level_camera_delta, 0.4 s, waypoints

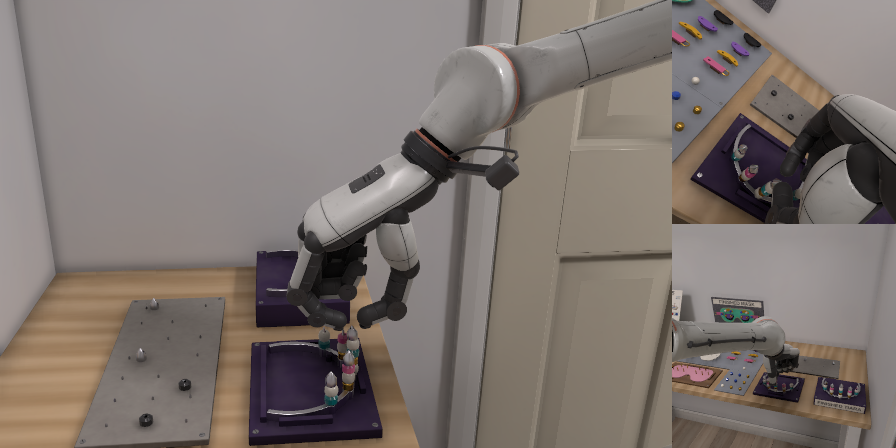R 21 369 645, 0 100 0, -99 0 -10, 0, tips 24 51 155, 25 83 157, 9 62 105, -14 57 94, -30 56 84. Base. Camera 440, 0 36 93, 100 -1 0

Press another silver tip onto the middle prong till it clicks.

R500503500500500500499t500505500i501491500m500501501r500500500l501500500 B500500500
